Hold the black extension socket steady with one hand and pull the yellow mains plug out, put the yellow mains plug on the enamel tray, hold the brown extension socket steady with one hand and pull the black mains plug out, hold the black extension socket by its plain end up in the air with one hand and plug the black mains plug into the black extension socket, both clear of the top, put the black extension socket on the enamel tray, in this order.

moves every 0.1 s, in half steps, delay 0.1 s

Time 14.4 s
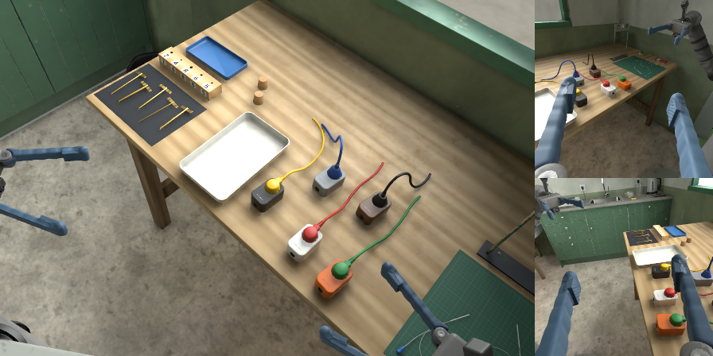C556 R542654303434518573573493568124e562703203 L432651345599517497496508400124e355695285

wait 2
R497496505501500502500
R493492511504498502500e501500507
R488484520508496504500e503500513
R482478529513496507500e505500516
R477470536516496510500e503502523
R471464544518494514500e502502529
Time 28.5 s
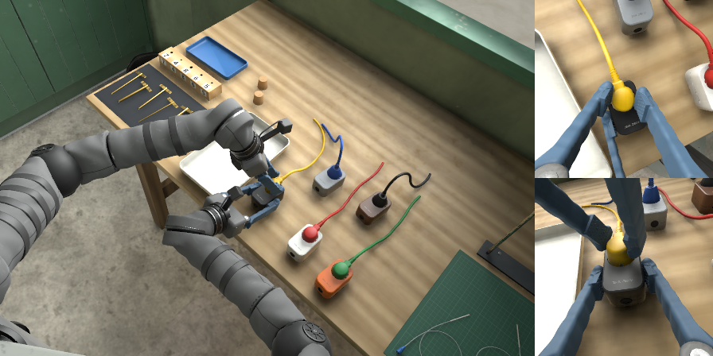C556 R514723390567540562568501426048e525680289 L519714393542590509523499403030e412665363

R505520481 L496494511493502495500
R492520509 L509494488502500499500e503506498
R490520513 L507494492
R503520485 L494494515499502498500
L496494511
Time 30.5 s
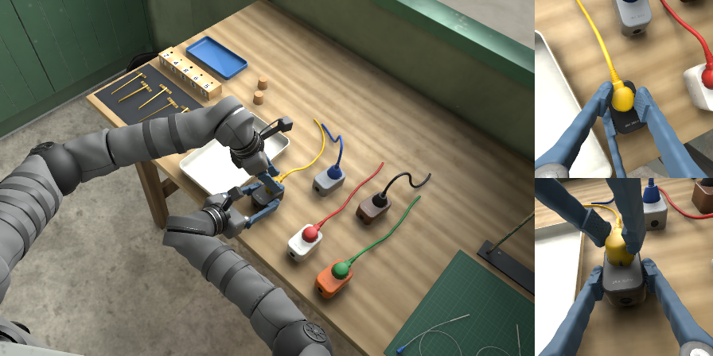C556 R514723390567540562568500427048e525680289 L519713393542591509523499403030e412664364

R504520479 L495496509492502496500
R493522508 L509496488502500499500
R488520520 L510496484511500504500
R494520505 L505498493504500502500
R498520491 L502498499
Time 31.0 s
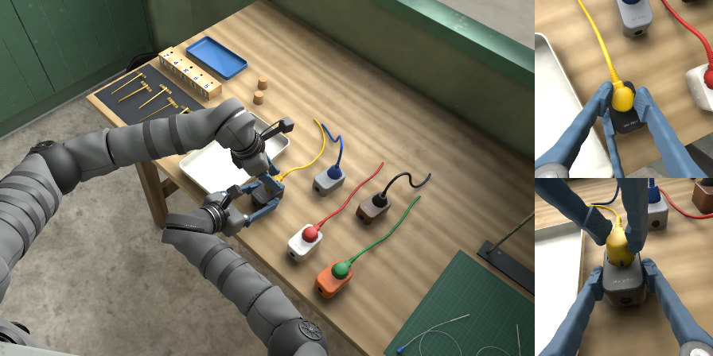C556 R514723391568540561567500425048e523680289 L519712393540591512522503403030e413663364

hold
hold
L500498500498500497500
hold
hold
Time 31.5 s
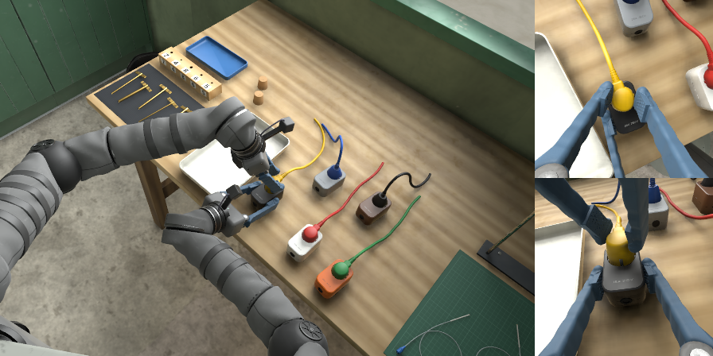C556 R514723390567540562568500426048e524680289 L519712393541591510522501403030e413663364

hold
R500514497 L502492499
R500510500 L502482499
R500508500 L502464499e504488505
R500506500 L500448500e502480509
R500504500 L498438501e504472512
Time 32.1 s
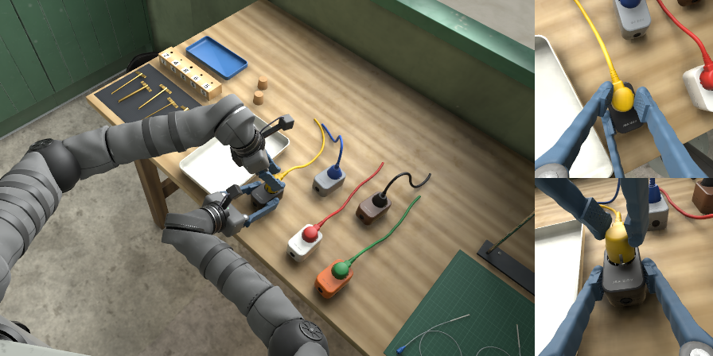C556 R514723390567541562568500426048e524680289 L519709393542590510522500403030e412663364

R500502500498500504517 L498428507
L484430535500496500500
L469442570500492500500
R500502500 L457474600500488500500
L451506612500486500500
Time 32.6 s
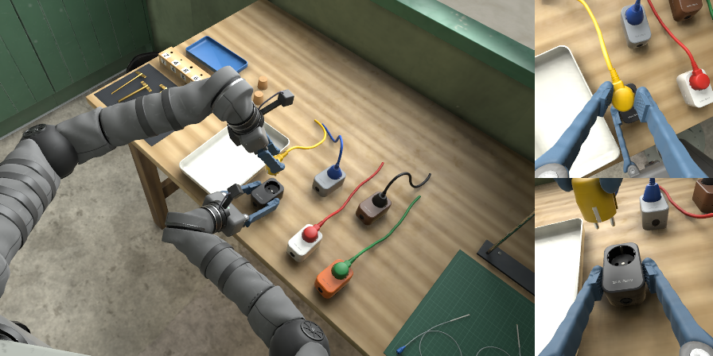C556 R514723390567542561568500426059e525680289 L517695399542590511524500403030e412655367

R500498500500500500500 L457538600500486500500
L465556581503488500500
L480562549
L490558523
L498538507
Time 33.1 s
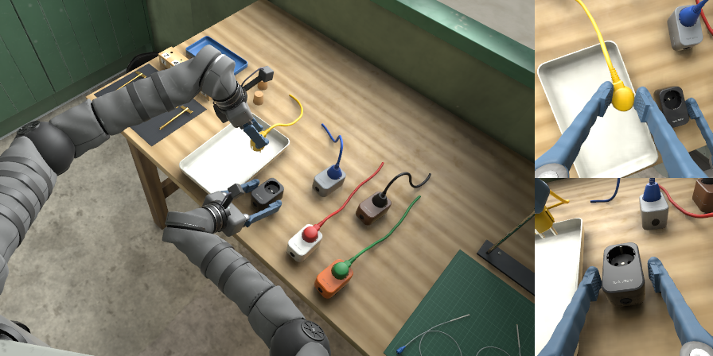C556 R514723390567542561568500426065e525680289 L508703419540590514533500405030e411656367

hold
hold
hold
L500514500
L500528500
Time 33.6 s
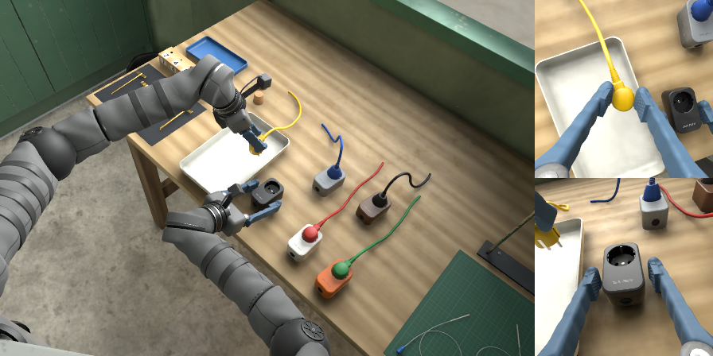C556 R514723390567542561568500426065e525680289 L508707419540590515533501406030e411657367

L500538500
L500538500
L500532500e503522490
L500524500500500500524
hold
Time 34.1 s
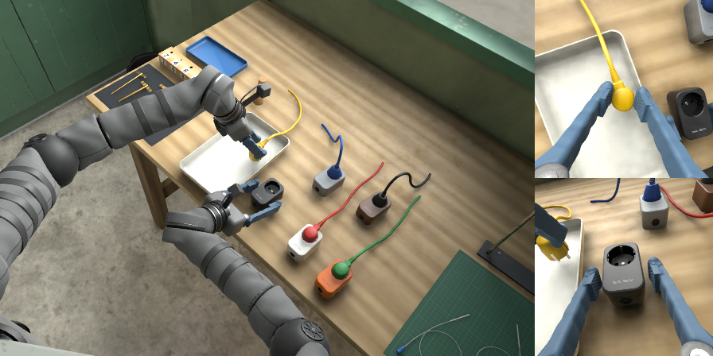C556 R514723390567542561568500426065e525680289 L508714419540590515533501406030e411661365

L500506500
hold
hold
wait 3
L489474496
L481446492
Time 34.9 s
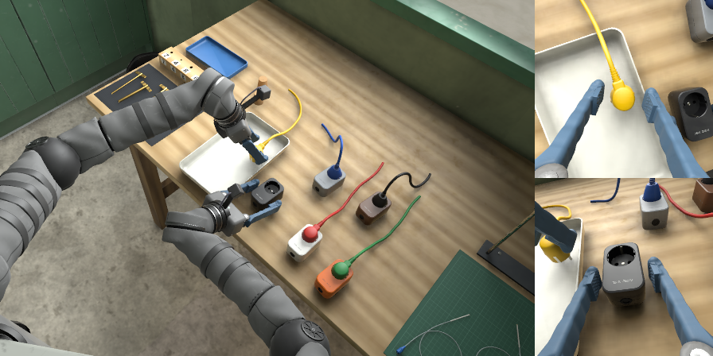C556 R514723390567542561568500426065e525680289 L508716419540590514533501406054e412662365

L478410482500502497500
R500496500 L488394469499506496497
R499472498e509492505 L516394449499512493500
R498442497 L546406433500518490495
R505410493 L570416424500522487500
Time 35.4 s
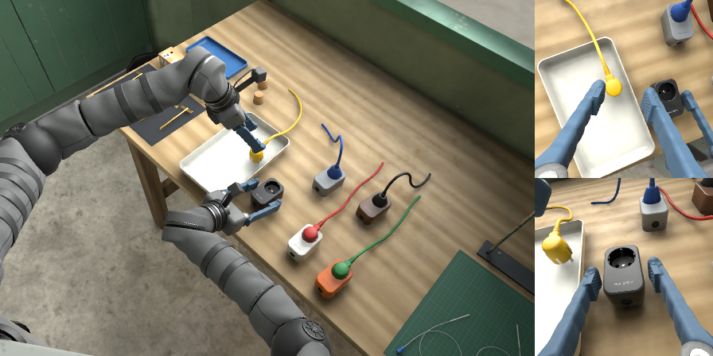C556 R514721390567542561568500426065e525680289 L507696413544589513529500404049e405655367

R519396488498502501500 L580424421500524484497
R556404484497504502500 L591432425499524483500e550500502
R591428479497506505503 L604448431499526483497
R619454477495506507503 L616470444499526483500
R629472477495506507500e599490470 L625492455501526482500
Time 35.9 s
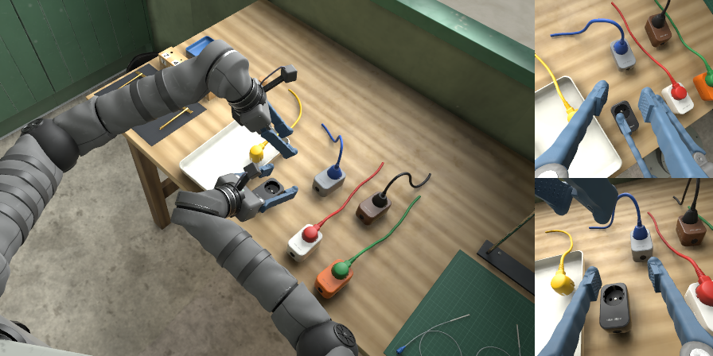C556 R524702387567545559566501425067e536678288 L526681397555583505511498401043e413653368

R632488477494506505500e596486467 L627518474501524482500
R634504476492506506500e593484463 L627536486502522483496
R631522476493506508500e586488457 L624552499500520484500
R627536476493506508500e579488455 L621558504502520486500
R615542478495506507500 L612558506502518486500
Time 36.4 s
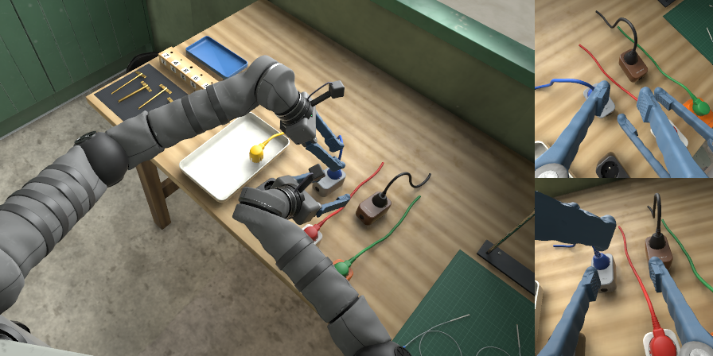C556 R553701382566552554563500422068e557676280 L554687392565576494492498400039e435656364

R602542481495506507500 L599552506503514488497
R580536485 L579542506503510490500
R560526489498502504500 L558532505502508493500
R535516493 L534520504
hold
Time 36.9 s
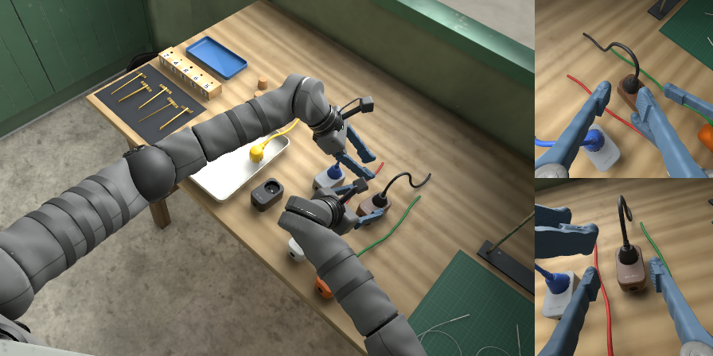C556 R572709379566556550561500420068e568674273 L573696393569571486481499402036e457654356

hold
hold
hold
R512520506 L513516487
R524540511 L525530473
R530552515 L536542462
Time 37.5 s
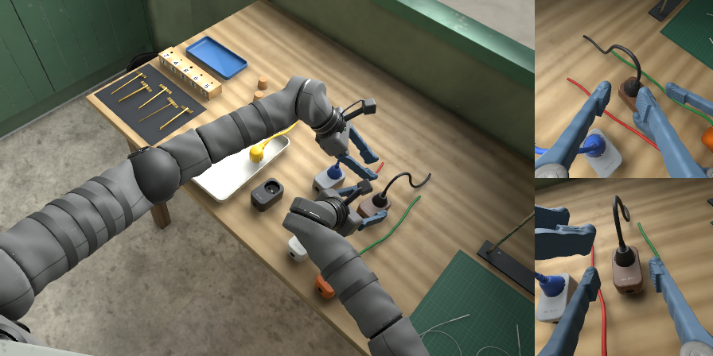C556 R575711379566556550561500420068e570674272 L575698392569571487482500402036e461654353

R525548516 L537542463
R520544515 L535538473
R518540514 L532536482
R513528510 L533532490
R507514505 L529528492
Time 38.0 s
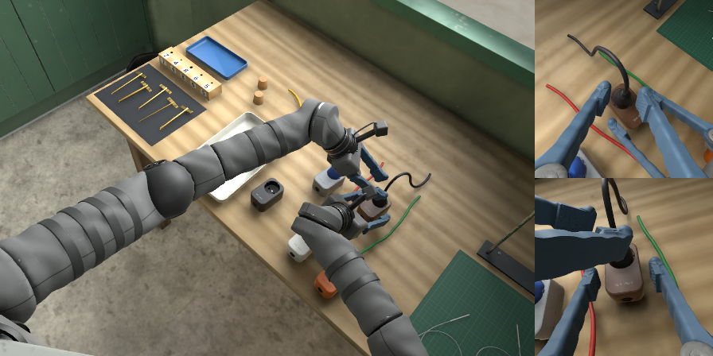C556 R579721382566556550560500420068e568674273 L582706386569571487481500402036e467655349

L519518495
L509510498
hold
hold
hold
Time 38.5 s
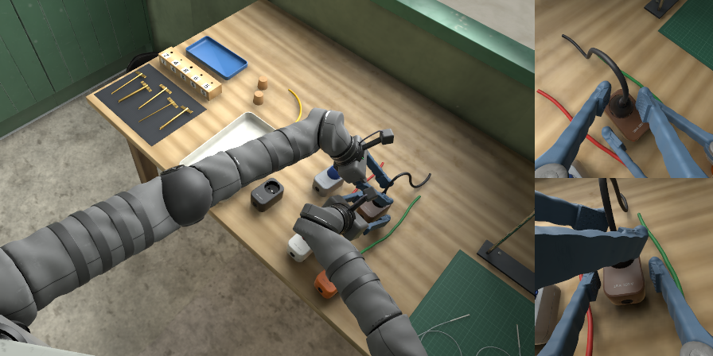C556 R580723383566556550561500420068e568674273 L586710385570571487481500402036e475651344

R500500500498500501460 L500500500500498500464
R500500500498500501460
R500498500500500500460 L500500500
hold
R500500500500500500460
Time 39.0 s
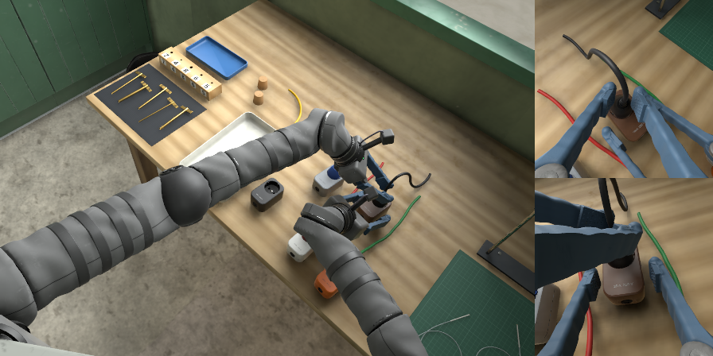C556 R580723383566556550561500420063e568674273 L586710385570571488482500402010e474652344

R500500500500500500490
R500500500500500500490
R500500500500500500490
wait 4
R507510489 L492498509499500498500
R508518484 L488494514
R498520497 L498494501500500500500
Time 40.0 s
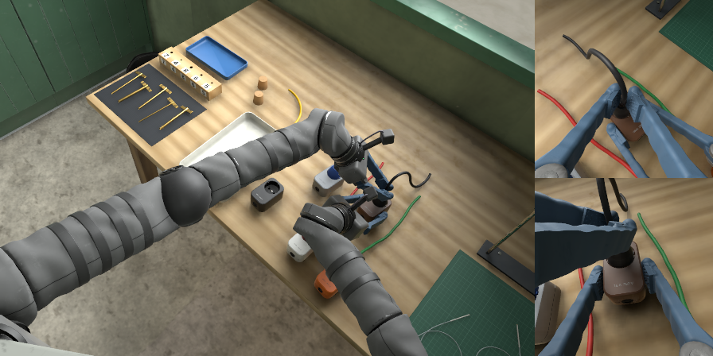C556 R580723383566556551561500421049e568674272 L586710385570570487482499402008e474653344

R490520510 L510494490505500503500
R500520500 L501494502504500502500
R509520485 L493492513499502498500
R501520494 L500492503499500498500
R491520507 L510494490503500500500
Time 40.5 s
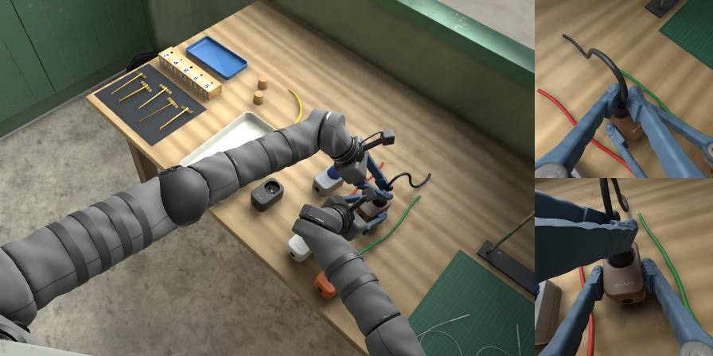C556 R580723383566555551561501421049e568674273 L585710385570571487482500402008e473653344

R500520497e497498505 L504494502503500500500
R509520485 L493492513498500497500
R501520494 L500492503498500497500
R491520507 L510492490503500500500
R500520497 L503494500503500500500
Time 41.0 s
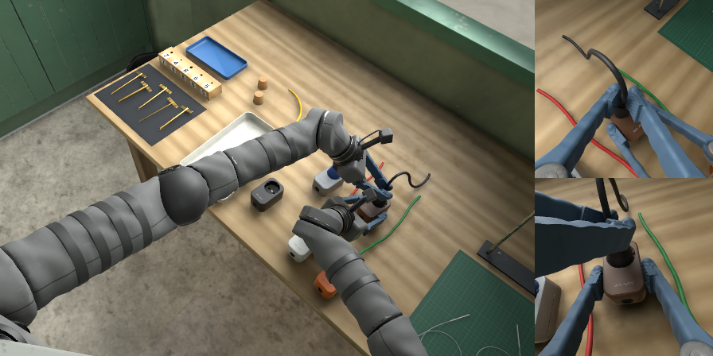C556 R580723383566555551561501421049e568674273 L585710385570570487482500402008e473653345

R509520485 L493492513499500498500
R501520494 L500492503499500498500
R491520507 L510494490503500500500
R500520497 L501494502503500500500
R509520485 L493492513496500498500
